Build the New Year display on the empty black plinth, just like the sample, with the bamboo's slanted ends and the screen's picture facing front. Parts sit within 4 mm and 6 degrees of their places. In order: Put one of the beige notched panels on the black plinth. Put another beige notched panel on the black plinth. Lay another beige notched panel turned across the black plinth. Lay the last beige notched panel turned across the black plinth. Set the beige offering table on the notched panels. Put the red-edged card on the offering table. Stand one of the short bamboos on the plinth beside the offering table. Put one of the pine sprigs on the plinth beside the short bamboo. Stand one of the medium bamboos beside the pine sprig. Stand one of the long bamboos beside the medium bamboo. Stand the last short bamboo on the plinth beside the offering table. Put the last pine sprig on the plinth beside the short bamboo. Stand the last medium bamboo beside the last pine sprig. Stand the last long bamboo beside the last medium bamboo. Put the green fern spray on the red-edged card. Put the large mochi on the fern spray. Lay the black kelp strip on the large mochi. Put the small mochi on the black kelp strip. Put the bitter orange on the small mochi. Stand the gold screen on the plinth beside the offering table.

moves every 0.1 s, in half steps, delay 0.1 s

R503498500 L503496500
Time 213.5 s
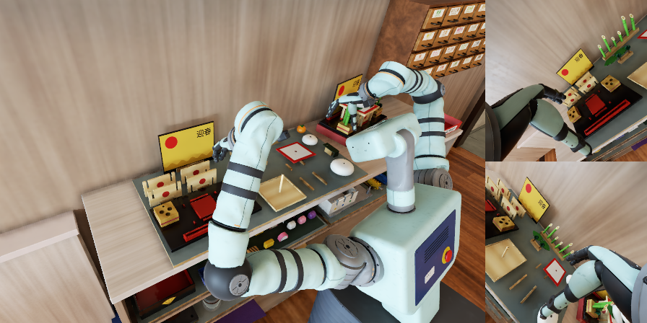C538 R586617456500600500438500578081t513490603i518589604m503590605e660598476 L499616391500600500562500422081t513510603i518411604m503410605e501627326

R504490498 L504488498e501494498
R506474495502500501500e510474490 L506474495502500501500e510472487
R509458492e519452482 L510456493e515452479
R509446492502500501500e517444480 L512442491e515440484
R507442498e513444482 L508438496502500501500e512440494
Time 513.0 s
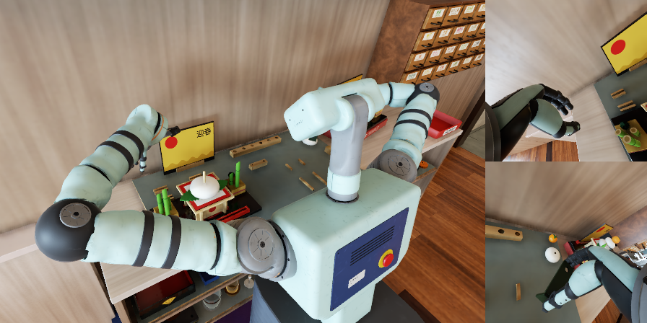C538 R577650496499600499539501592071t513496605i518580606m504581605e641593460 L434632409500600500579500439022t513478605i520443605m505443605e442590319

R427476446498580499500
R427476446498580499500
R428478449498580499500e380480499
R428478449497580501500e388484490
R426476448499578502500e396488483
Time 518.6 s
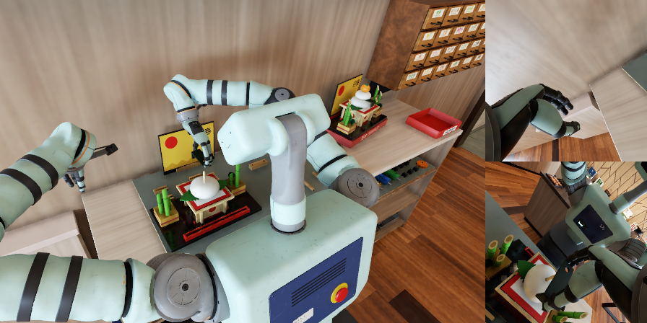C538 R476639430498600503557503418071t513496605i517579605m504580605e533594436 L403632387500600500579500439022t513478605i520443605m505443605e411590298

R504524498
R504512498
R505504499
hold
R503498499
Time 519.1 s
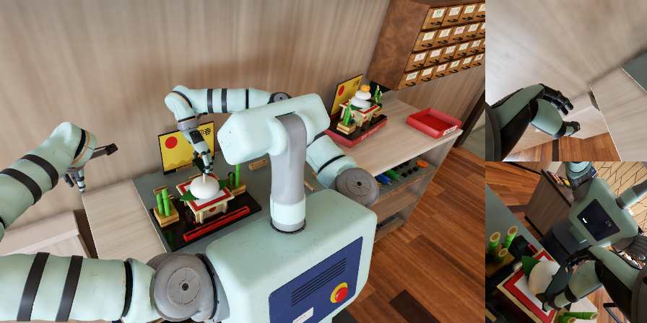C538 R476646429498600503557503418071t513496605i517579605m504580605e533598438 L403632387500600500579500439022t513478605i520443605m505443605e411590298

hold
hold
hold
R504498498496502502500
R502498497494502506500
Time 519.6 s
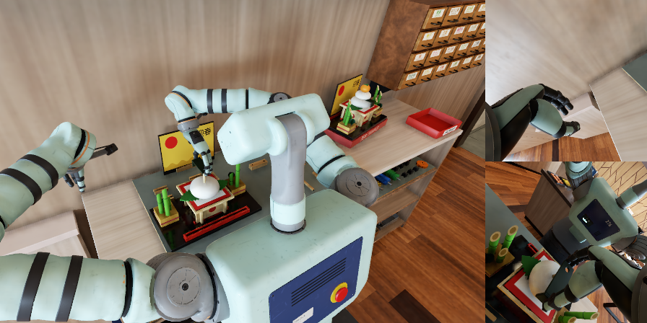C538 R476646429498600502557503418071t513496605i517579605m504580605e533598438 L403632387500600500579500439022t513478605i520443605m505443605e411590298

R501498498t500506501i501495501m499498500
hold
R504498498499500502500
hold
hold
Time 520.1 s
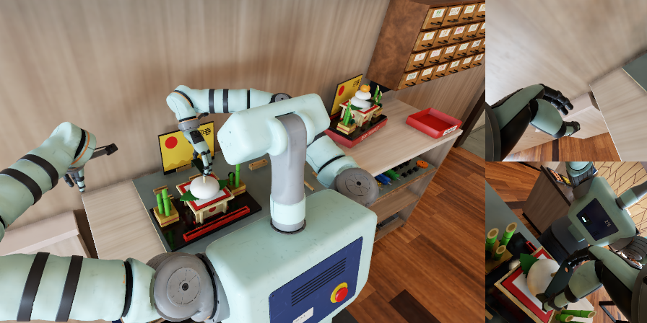C538 R476646429495600500556503417071t513496605i518579606m503580605e534599439 L403632387500600500579500439022t513478605i520443605m505443605e411590298

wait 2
R504498498501500498500
R504498498502502497500
R504500498
R504504498
R504506498
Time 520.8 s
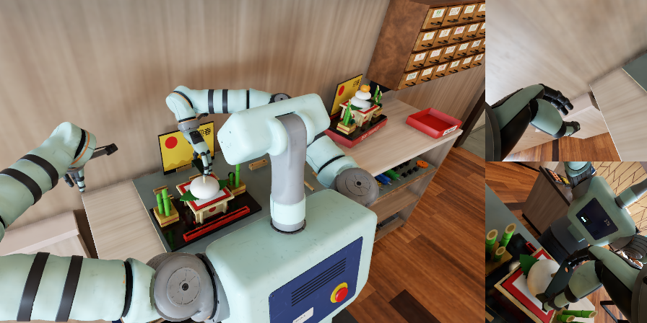C538 R476646429497600501555502417071t513496605i518579606m503580605e534599438 L403632387500600500579500439022t513478605i520443605m505443605e411590298

R504508498
R503514499
R503522499
R504526498
R504526498
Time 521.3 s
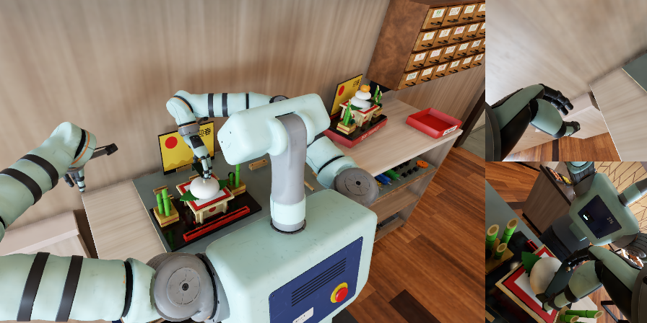C538 R476650429497600501555502417071t513496605i518579606m503580605e534602439 L403632387500600500579500439022t513478605i520443605m505443605e411590298

R504520500
R504512500
R504506498
hold
hold
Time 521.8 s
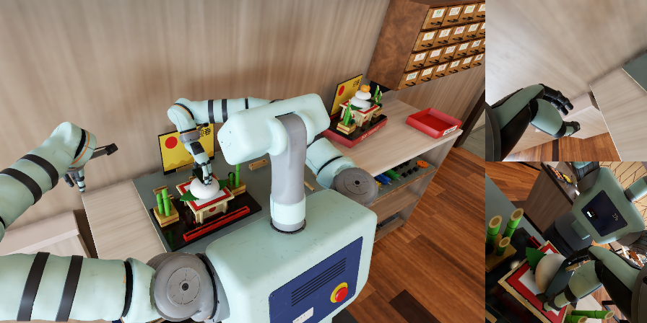C538 R476656429497600501555502417071t513496605i518579606m503580605e534605440 L403632387500600500579500439022t513478605i520443605m505443605e411590298

R503498499
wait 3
Rt500503500i499497500m500499500
Rt500501500i500500501m500500501
Rt500499500i500501500m500501500
Rt500498500i500502500m500502500
